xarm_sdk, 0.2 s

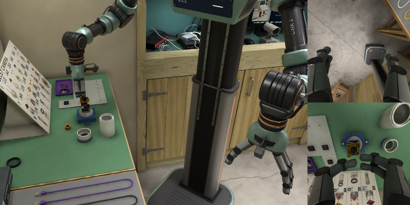R 362 -398 968, 2 3 -100, 65 76 3, 5, tips 0 -12 126, 12 10 128, -12 10 128. L 489 382 1089, 0 0 -100, 0 -100 0, 126, tips 0 75 145, 12 -74 147, -12 -74 147. Base. Camera 1090 475 1627, -70 -48 -53, -58 82 3
right.set_servo_cartesian([362.3, -397.9, 968.0, 178.1, 0.0, 139.3])
right.set_gripper_position(34)
right.move_thumb(0.0, -12.4, 126.0)
right.move_index(11.5, 9.8, 127.8)
right.move_middle(-11.5, 9.8, 127.9)
left.set_servo_cartesian([489.4, 381.8, 1088.8, 180.0, 0.1, 0.0])
left.set_gripper_position(850)
left.move_thumb(0.0, 75.1, 145.4)
left.move_index(11.5, -74.1, 146.5)
left.move_middle(-11.5, -74.1, 146.5)
base.move(0.0, 0.0, 0.0)

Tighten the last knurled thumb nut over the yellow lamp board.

right.set_servo_cartesian([356.0, -392.6, 964.0, 178.1, 0.0, 139.3])
right.set_gripper_position(99)
right.move_thumb(0.0, -16.9, 129.6)
right.move_index(11.5, 15.3, 130.8)
right.move_middle(-11.5, 15.3, 130.8)
left.set_servo_cartesian([489.5, 382.0, 1088.6, 179.9, 0.1, 0.0])
base.move(-0.1, 0.1, 0.0)
